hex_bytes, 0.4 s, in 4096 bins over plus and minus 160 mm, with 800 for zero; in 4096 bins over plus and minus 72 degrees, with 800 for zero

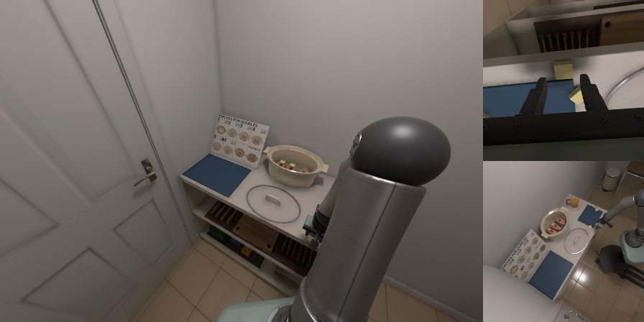R 312 682 347, 11 98 17, -84 0 54, 44. Base. Head -5 38. Camera 740, 0 62 79, 100 0 0

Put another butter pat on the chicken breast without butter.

8038048C680080080098A800800800800800
